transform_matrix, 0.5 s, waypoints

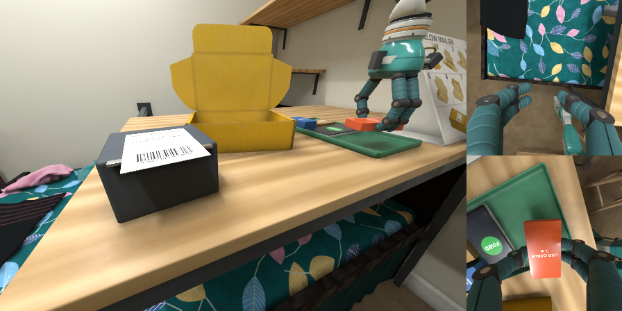R 372 -482 903, 0 0 -100, -92 39 0, 44, tips 0 -31 145, 12 31 146, -12 31 146. L 437 321 984, 18 0 -98, 1 -100 0, 39, tips 0 29 145, 12 -28 146, -12 -28 146. Base. Head -26 24. Camera 183 -40 980, 82 -40 -41, -44 -90 0
right matrix: -0.389 -0.921 -0.001 0.372 -0.921 0.389 0.002 -0.482 -0.001 0.001 -1.000 0.903; gripper: 0.044; thumb: 0.000 -0.031 0.145; index: 0.012 0.031 0.146; middle: -0.012 0.031 0.146
left matrix: 0.983 0.008 0.183 0.437 0.009 -1.000 -0.002 0.321 0.183 0.003 -0.983 0.984; gripper: 0.039; thumb: 0.000 0.029 0.145; index: 0.012 -0.028 0.146; middle: -0.012 -0.028 0.146
base: 0.000 0.000 0.000
head: -0.453 0.420

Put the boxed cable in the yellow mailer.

right matrix: -0.737 -0.676 -0.001 0.426 -0.676 0.737 0.002 -0.400 -0.001 0.002 -1.000 0.953; gripper: 0.030; thumb: 0.000 -0.013 0.140; index: 0.012 0.017 0.143; middle: -0.012 0.016 0.143
left gripper: 0.040
head: -0.454 0.422
